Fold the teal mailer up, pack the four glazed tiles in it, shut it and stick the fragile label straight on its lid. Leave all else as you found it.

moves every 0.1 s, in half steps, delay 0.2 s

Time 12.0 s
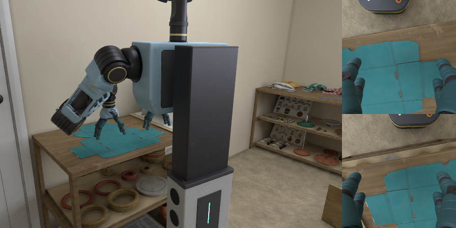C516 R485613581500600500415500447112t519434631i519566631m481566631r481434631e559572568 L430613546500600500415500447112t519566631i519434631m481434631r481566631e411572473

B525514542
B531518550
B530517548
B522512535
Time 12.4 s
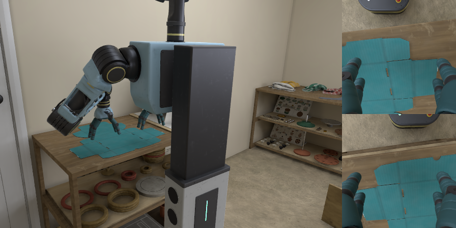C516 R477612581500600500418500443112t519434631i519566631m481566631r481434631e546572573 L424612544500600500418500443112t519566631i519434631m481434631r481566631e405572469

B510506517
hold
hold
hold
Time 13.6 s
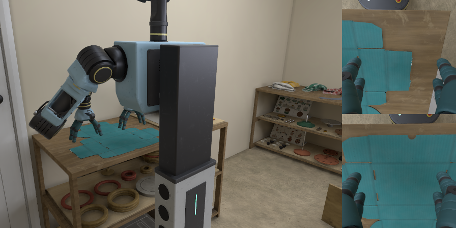C516 R452613581500600500426500433112t519434631i519566631m481566631r481434631e527572581 L403613537500600500426500433112t519566631i519434631m481434631r481566631e397572462

hold
R497502522500500502500 L516502502502500499500
R490504551497500503500 L531504507503500497500
R484508585494500507500 L550510514506500493500
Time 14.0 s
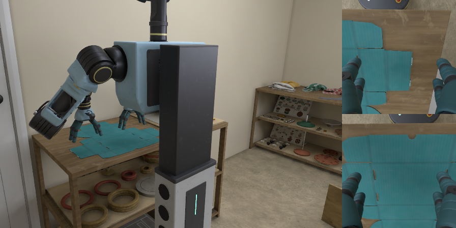C516 R452613581500600500426500433112t519434631i519566631m481566631r481434631e527572581 L403613538500600500426500433112t519566631i519434631m481434631r481566631e397572462

R479510606494500509500 L561512519508500492500
R476512618494500509500 L568514518508500492500
R476512620494500509500 L570514518508500492500
R475512622494500509500 L568518518509500490500
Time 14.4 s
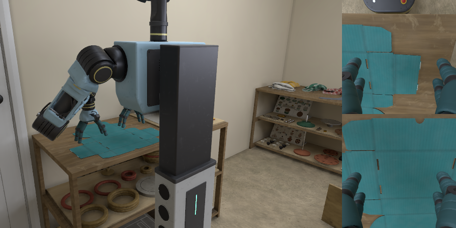C516 R449614593498600497426496433112t519434631i519566631m481566631r481434631e525569583 L410615540503600503426505433112t519566631i519434631m481434631r481566631e399574463

R473514621495500511500 L566524518509500490500
R474522617495502511500 L558536514508500492500
R477534608495502511500 L547548511506500493500
R486554579 L530552505
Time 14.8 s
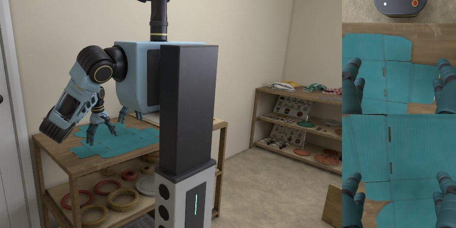C516 R444617615493599492426489433112t519434631i519566631m481566631r481434631e518564587 L422618544509599508426512433112t519566631i519434631m481434631r481566631e404577465

R491566545 L516552502
R496570518 L506552499
R499562504 L502552499502500500500
R500548500 L500544498
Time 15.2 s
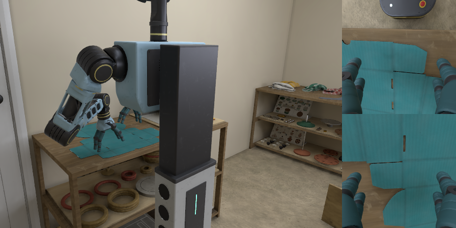C516 R441625630489599488426483434112t519434631i519566631m481566631r481434631e505557587 L428626545512599510427515434112t519566631i519434631m481434631r481566631e408580465

R502534499 L501534496
hold
R501506496 L500508498
R503504497
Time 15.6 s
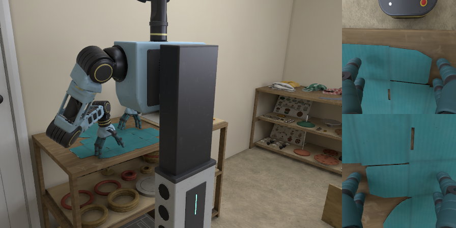C516 R441634631488599489426484434112t519434631i519566631m481566631r481434631e498555585 L429634545512599510427515434112t519566631i519434631m481434631r481566631e409581464

R503504497
hold
hold
R504500493 L500500500
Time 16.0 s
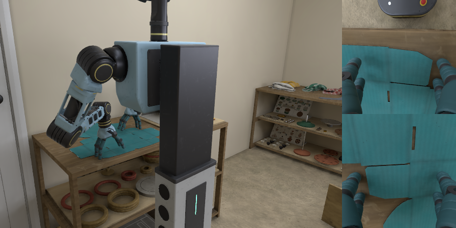C516 R441635631489599490426485434112t519434631i519566631m481566631r481434631e496554584 L429635545511599510427515434112t519566631i519434631m481434631r481566631e409581465

R505498489 L499498504
R504498482 L500498508
R502498476 L500498510502502499500
R494498466 L493498494
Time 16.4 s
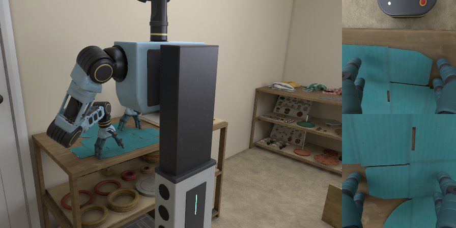C516 R441635631489599490426486434112t518434631i519566631m481566631r481434631e498556584 L429635546511599510427515434112t519566631i519434631m481434631r481566631e409581465

R484498453r500501501 L485500470
R472498436t500501501 L473500442
R464500419r500502501 L465500424500498500500r500499500
R458500410t500502501 L459500414
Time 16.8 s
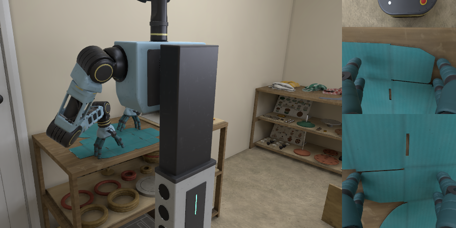C516 R440635626489599490426485434112t518433631i519566631m481566631r481433631e503560584 L428635545511599510426515434112t519566631i519434631m481434631r481566631e409581464

R458500410498498501500r500503501 L459500412
R463500421 L463502421
R468500435t500502500 L472502436
R481500459 L483500461r500501500
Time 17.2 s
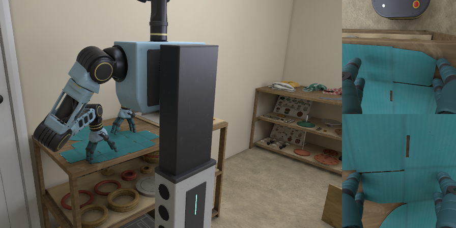C516 R434635614489599491426485434112t518433631i519566631m481566631r481433631e505565581 L422635534511599511427515434112t519566631i519434631m481434631r481565631e404578450

hold
R498500491
Rr500503500
hold
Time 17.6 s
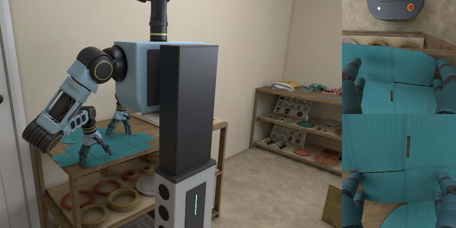C516 R429635605489599490427485433112t518434631i519566631m481566631r481434631e504567578 L417635524511599511427516434112t519566631i519434631m481434631r481566631e402575442

R502496499 L500496500
R504474501t501501501 L495476503
R507448504497500503500 L485452511502500499500t500499500
R519436517483502519500t500499500r500499500 L458442531508500492500
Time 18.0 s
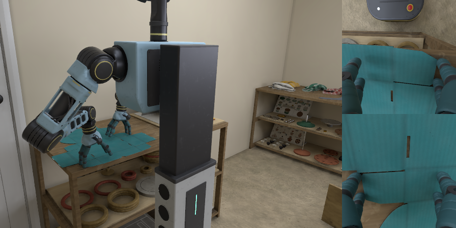C516 R429635604489599490427485433112t518434631i519566631m481566631r481435631e504567578 L417635524511599510427515434112t519566631i519434631m481434631r481566631e402575442

R532440530467502535500r500498500 L432446554514500485500t500501500
R538456538461502542500 L409462573517500481500t500501500
R534470537464502539500 L401476581517500481500
R523484524477502527500 L394486584517500481500
